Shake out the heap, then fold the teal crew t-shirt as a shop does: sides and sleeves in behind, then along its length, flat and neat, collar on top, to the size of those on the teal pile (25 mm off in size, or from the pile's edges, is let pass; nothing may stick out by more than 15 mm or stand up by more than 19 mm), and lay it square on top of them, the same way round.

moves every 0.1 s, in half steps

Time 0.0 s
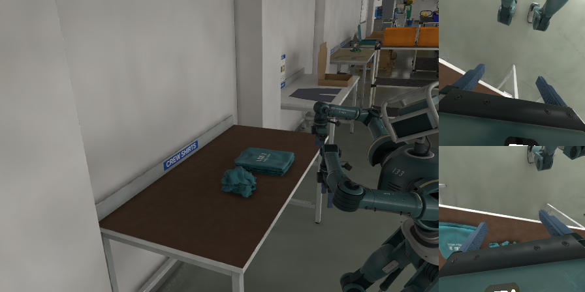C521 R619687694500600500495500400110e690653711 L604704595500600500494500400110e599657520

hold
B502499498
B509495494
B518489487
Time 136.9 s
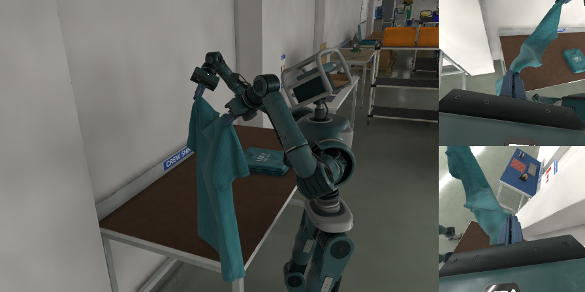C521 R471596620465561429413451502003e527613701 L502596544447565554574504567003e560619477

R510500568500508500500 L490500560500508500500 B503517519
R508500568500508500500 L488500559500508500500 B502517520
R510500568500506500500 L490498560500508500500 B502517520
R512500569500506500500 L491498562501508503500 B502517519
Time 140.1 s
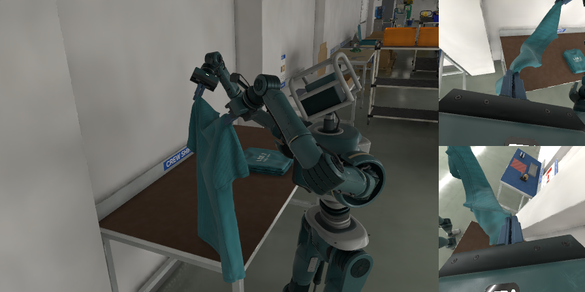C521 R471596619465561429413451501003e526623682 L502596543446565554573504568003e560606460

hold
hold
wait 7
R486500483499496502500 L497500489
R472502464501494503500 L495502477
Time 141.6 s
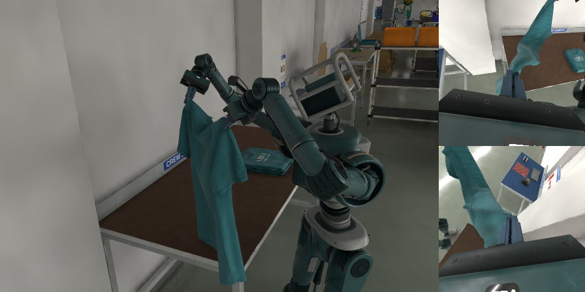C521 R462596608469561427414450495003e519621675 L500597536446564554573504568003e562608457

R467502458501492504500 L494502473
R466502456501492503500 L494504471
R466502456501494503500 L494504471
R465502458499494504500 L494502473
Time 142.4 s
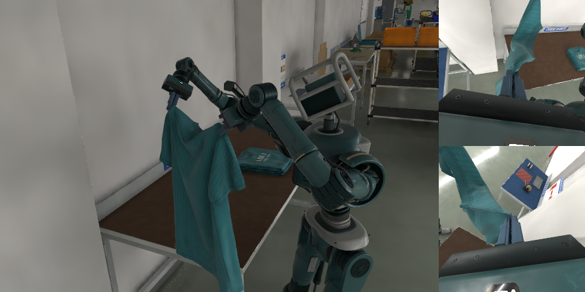C521 R448597590475561425417447485003e508617658 L497598524447565555574504567003e564613453

R467502458499492504500 L494502471
R467500458499492504500 L494502473
R466500456501492504500 L494502473
R468500461501494503500 L493502475
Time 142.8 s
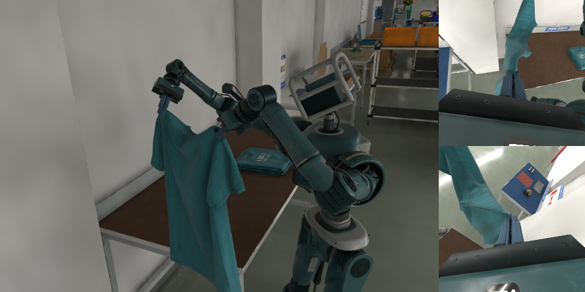C521 R441598581478560423419444480003e504614647 L496598518447564555574504567003e566614451

R481500475 L497502484
R494500492499500502500 L500500494498500499500
hold
hold
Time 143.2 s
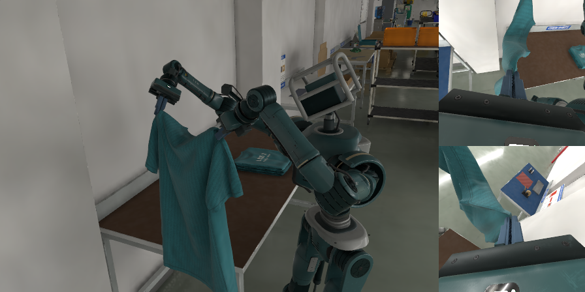C521 R438598578478560423420444479003e503613643 L495598516447565554574505567003e566615451

hold
hold
R499500497
L501500503
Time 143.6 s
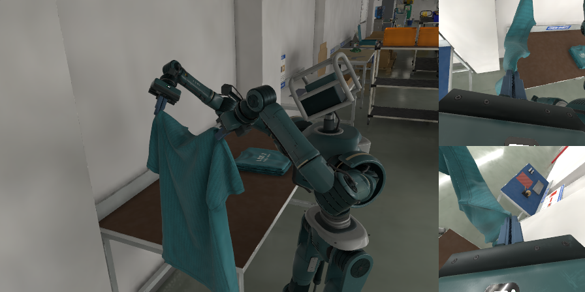C521 R438598577478560423420444479003e503613643 L495598516447565554574505567003e566615451

hold
hold
hold
hold
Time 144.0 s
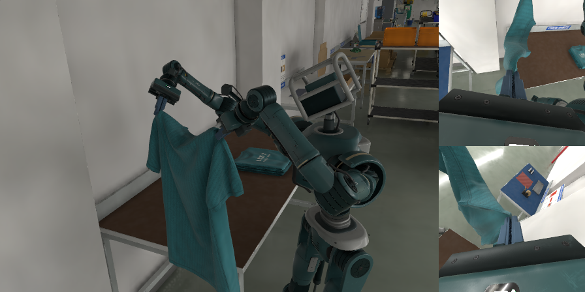C521 R438598577478560423420444479003e503613643 L495598516447565554574505567003e566615451

hold
hold
hold
hold
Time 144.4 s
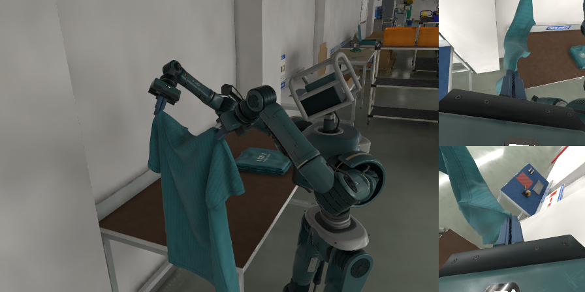C521 R438598577478560423420444479003e503613643 L495598516447565554574505567003e566615451

hold
hold
hold
hold
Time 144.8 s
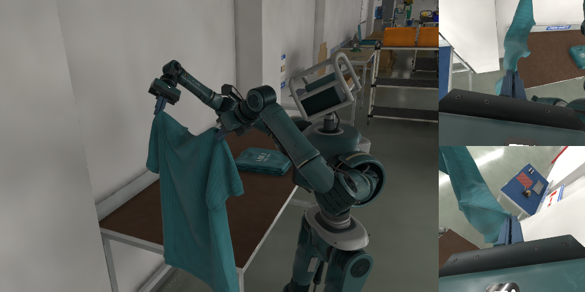C521 R438598577478560423420444479003e503613643 L495598516447565554574505567003e566615451

hold
hold
hold
hold
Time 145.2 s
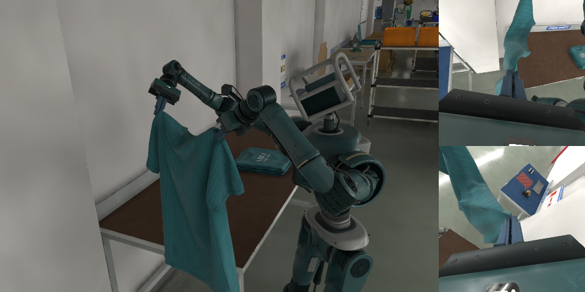C521 R438598577478560423420444479003e503613643 L495598516447565554574505567003e566615451

hold
hold
hold
hold
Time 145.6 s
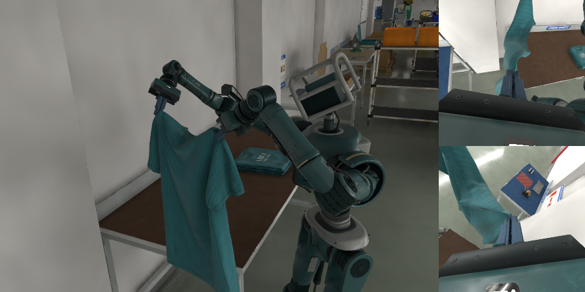C521 R438598577478560423420444479003e503613643 L495598516447565554574505567003e566615451

hold
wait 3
R500502500 L500502500
R500510500e502506501 L500510500e503510499
R500524500e502522501 L500524500e503524499
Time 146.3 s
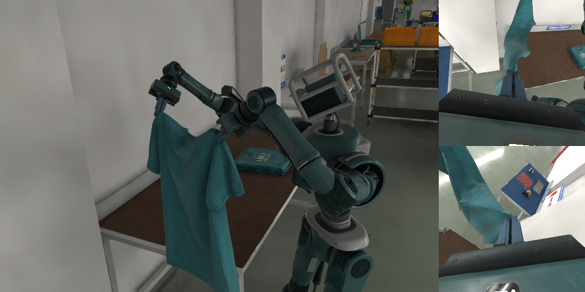C521 R438600577478560423420444479003e503613643 L495600516447565554574505567003e566615451

R500538500e499538502 L500538500e503538499
R500550500e498548506 L500550500e503546497
R500554500e500550506 L500554500e504550495
R502550501e499548504 L500550500e501550498
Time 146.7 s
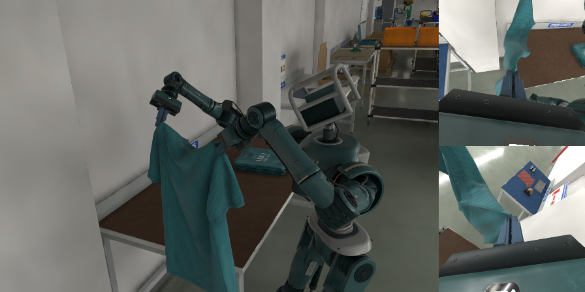C521 R438611577478560423420444479003e503623644 L495611516447565554574505567003e567625450

R501542503e500542500 L501542498e500544500
R502542501e501542498 L500540500e500544500
R500544500e499544497 L500542500e500544500
R500542500e499542497 L500542500e500544500
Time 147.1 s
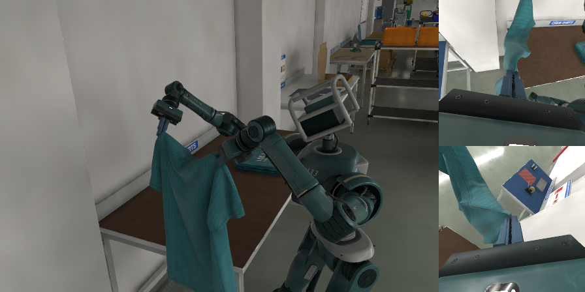C521 R438619577478560423420444479003e503632644 L495619516447565554574505567003e567634450

R500544500e501542498 L500542500e500544500
R500542500e501542498 L500542500e500544500
R500532500e500536492 L500532500e499538504
R502518501e501522490 L500518500e497524501
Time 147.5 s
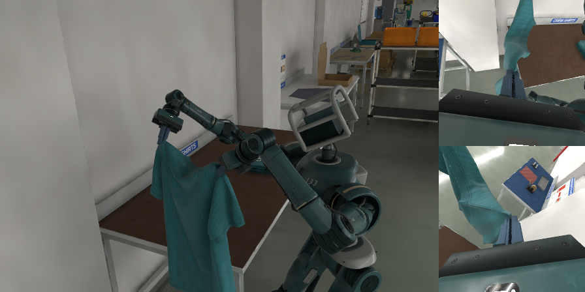C521 R438628577478560423420444479003e503641644 L495628516447565554574505567003e567643451

R502506501e501506498 L502506501
hold
hold
hold
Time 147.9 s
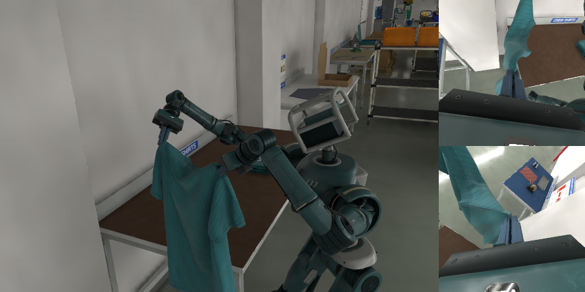C521 R438628577478560423420444479003e504642643 L495628516447565554574505567003e566644451

hold
hold
hold
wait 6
R492530504503496503500 L499532510497496497500
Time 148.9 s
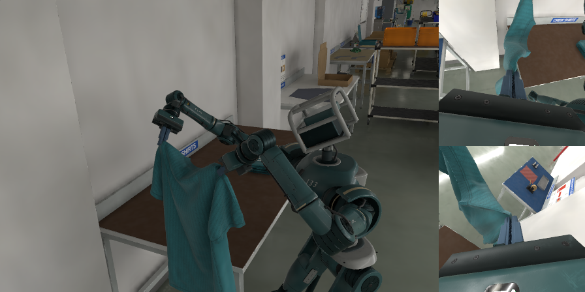C521 R438628577478560423420444479003e504642643 L495628516447565554574505567003e566644451

R486562506506494506500 L498562520494494494500
R481578509508494509500 L496578526492492493500
R482576509508492509500 L496576526492492493500
R484574510508492509500 L497574522492492493500
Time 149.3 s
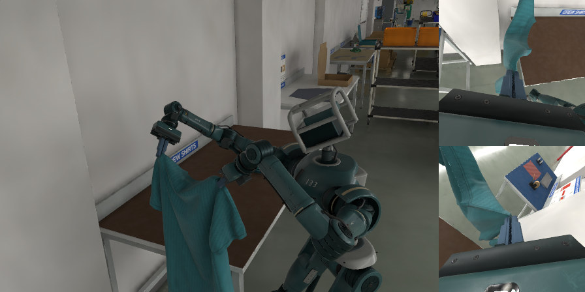C521 R435643579478563425424441472003e502650648 L495643521447570548571505571003e566648450

R482574509508492509500 L497574522492492493500
R482574509508494509500 L497576524492492493500
R482572509508494509500 L499574525494492494500
R482572509508494509500 L499574525492492491500
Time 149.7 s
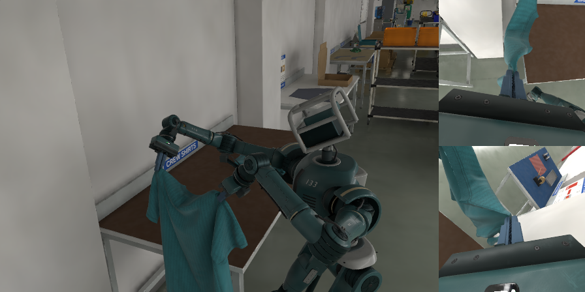C521 R432657581478566428429438466003e502658651 L494657525448575541567506574003e564651450

R483574507508492509500 L497574524492492491500
R482576509505492510500 L497576524492492493500e482506511
R482574509506494508500 L499574525492492493500
R482572509508494509500 L499572525492492493500
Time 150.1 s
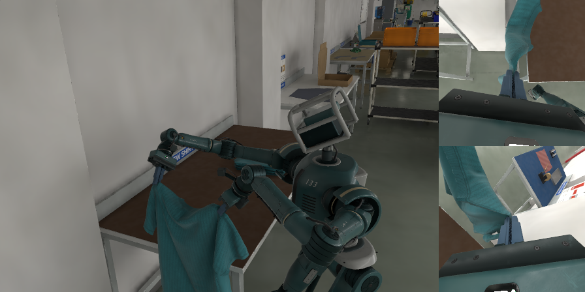C521 R428675583477568430436436458003e502665653 L494675531451581533562507578003e559653452

R482572509508494509500 L499574525492492493500
R482576509508494509500 L497576522492492493500
R482574509508492509500 L499574525492492493500
R482574509508492509500 L499574525492492493500
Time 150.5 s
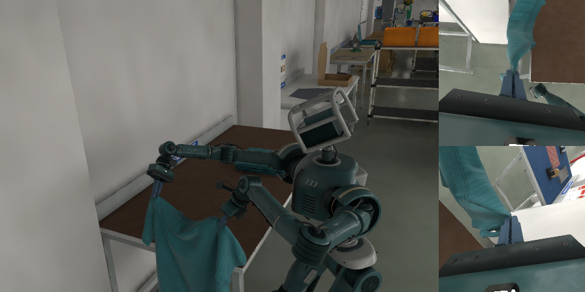C521 R424691585477571433443434451003e502672654 L493691536454585525558508581003e553656457

R481572509507494511500 L499574525492492493500
R482572509507494511500 L499574523492492493500e471512526
R482572509508494509500 L497572522492492493500
R483574507508494509500 L497572524492492493500
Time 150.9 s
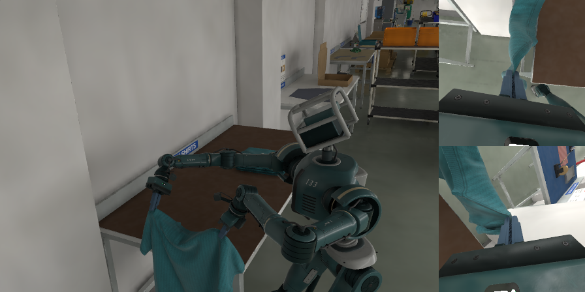C521 R421705587475572435449434445003e502678653 L493705541456588517554510583003e546660463

R481574507508494509500 L499574525494492492500
R481574509508494509500 L499574525494492494500
R482572509508494509500 L499572523492492493500
R483574507507492511500 L500574525492492493500
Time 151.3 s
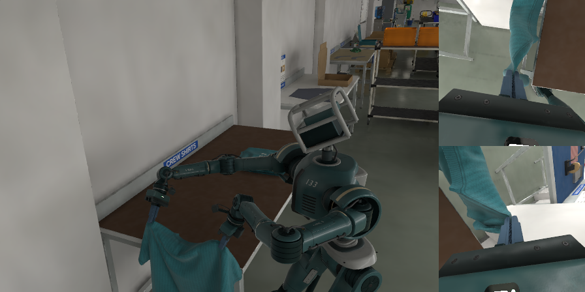C521 R417722588474575439457434438003e501684649 L492723547461592509549512586003e539666471

R481574509507494511500 L499574525492492493500
R482572509508494509500 L499572525492492493500
R482568509508494509500 L500568521492492493500
R490542505 L500542513
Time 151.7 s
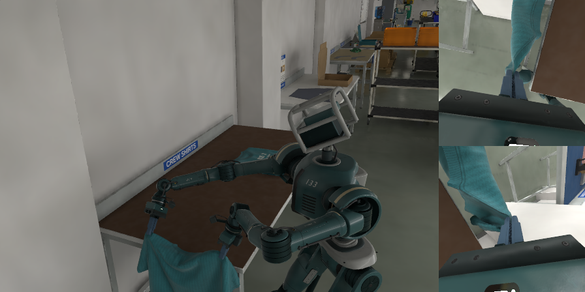C521 R413738591472576442465435433002e501689643 L492739552466594501545515588003e534674481

L499514504
R500498500
hold
hold
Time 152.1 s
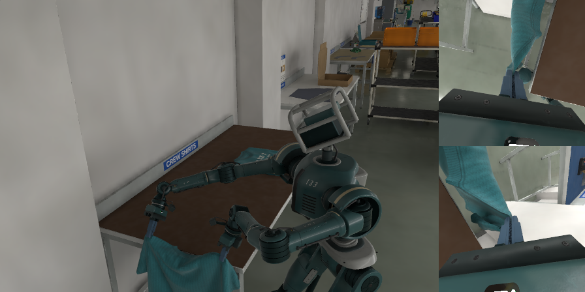C521 R413740591471576442466435432002e501690642 L492741552466594500544516588003e534675482

hold
hold
R500498500
R499496502
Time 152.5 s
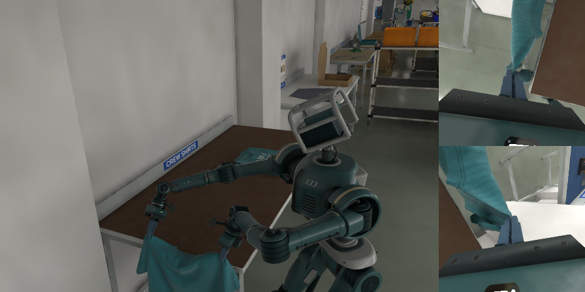C521 R413740591471576442466435432002e500690642 L492741552466594500544516588003e534675482

hold
hold
hold
hold
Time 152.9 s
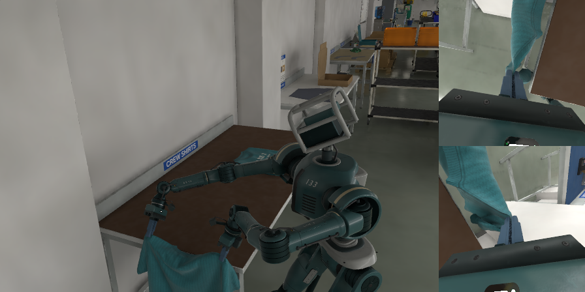C521 R413740591471576442466435432002e500690643 L492741552466594500544516588003e534675482

hold
hold
hold
hold
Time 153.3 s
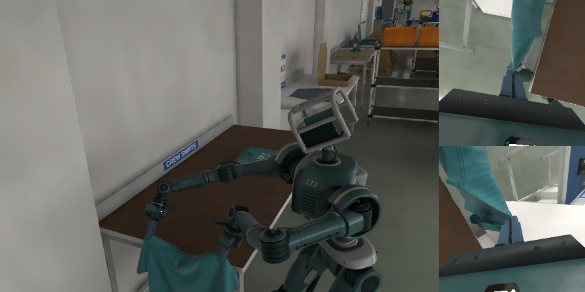C521 R413740591471576442466435432002e500690643 L492741552466594500544516588003e534675482

R500500500
hold
hold
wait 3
R512500510 L506500514
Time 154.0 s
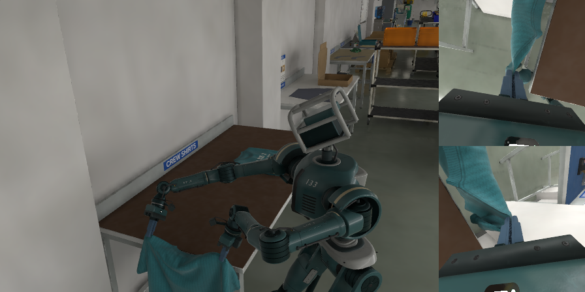C521 R413740591471576442466435432002e500690643 L492741552466594500544516588003e534675482

R524500518 L511500526
R530500526 L513498533e489496528
R531500522500498500500 L511498531e490494526
R533500515 L509502526
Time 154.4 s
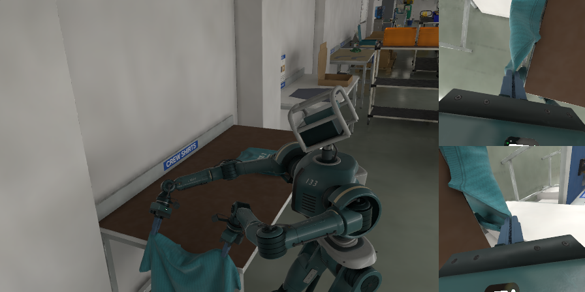C521 R418739595471576442466435432002e504691653 L494741559466594500544516588003e532674487

R537504509 L507504523
R538502506 L505500523
R538504506 L508502521
R539504504 L508502521
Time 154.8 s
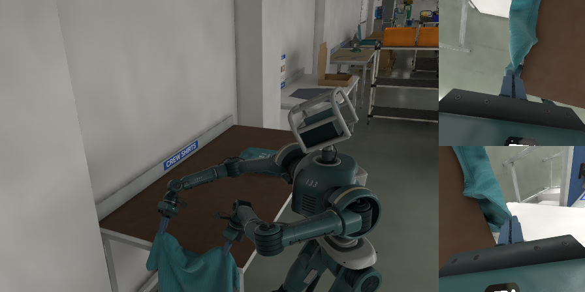C521 R426740597471576442466435432002e509692662 L496741563466594500544516588003e530675491

R538502506500500500500e518492535 L506502521
R540502506 L506502521
R537502508 L508502521
R535506515 L511506526
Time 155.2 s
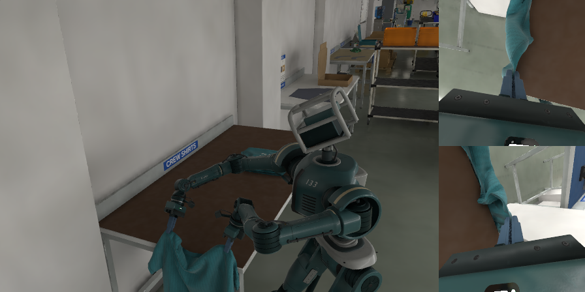C521 R434741598471576442466435432002e514690669 L497742568466594500544516588003e529676495

R530508524 L514508534
R528508530 L516510536
R526510529 L516508536
R526510529 L516508535
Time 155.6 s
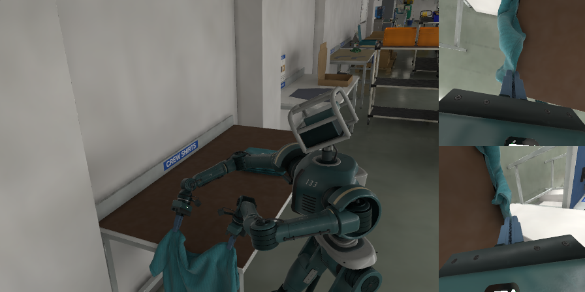C521 R440743604471576442466435432002e519690676 L500744575466594500544516588003e528677501

R527508527 L515508532
R517504518 L510506522
hold
hold
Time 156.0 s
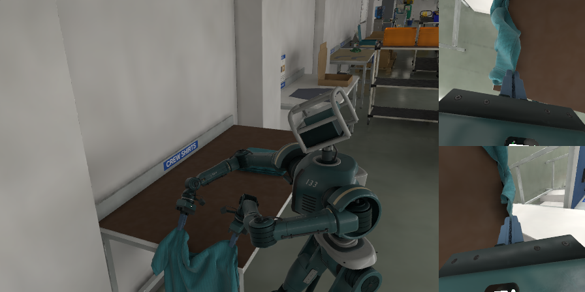C521 R444744607471576442466435432002e522689679 L502745580466594500544516588003e528679506

hold
hold
hold
hold
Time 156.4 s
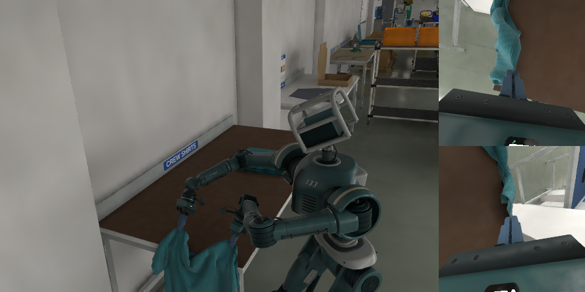C521 R444744607471576442466435432002e522689679 L502745579466594500544516588003e528679506

hold
hold
hold
hold
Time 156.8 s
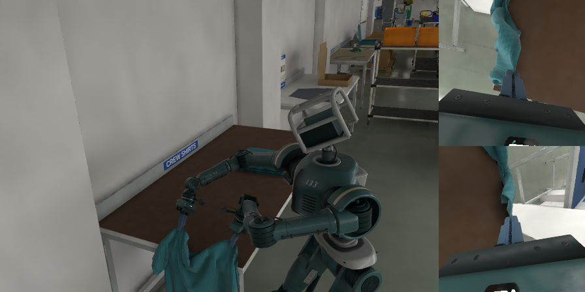C521 R444744607471576442466435432002e522689679 L502745579466594500544516588003e528679506

hold
hold
hold
hold
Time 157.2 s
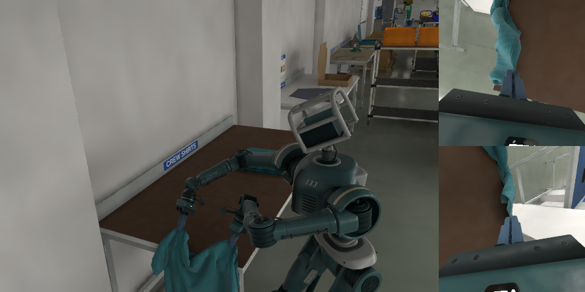C521 R444744607471576442466435432002e522689679 L502745579466594500544516588003e528679506

hold
hold
hold
hold
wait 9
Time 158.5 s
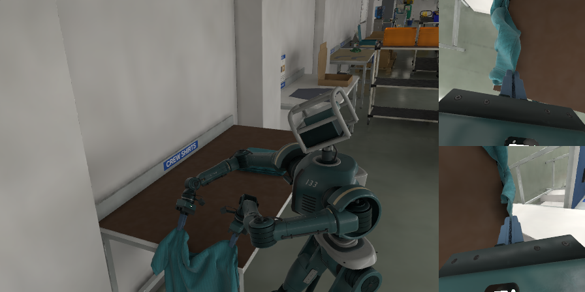C521 R444744607471576442466435432002e522689679 L502745579466594500544516588003e528679506

R488500511 L505498504
R476500522 L508500507
R470500528 L510500509
R470500528 L512500510
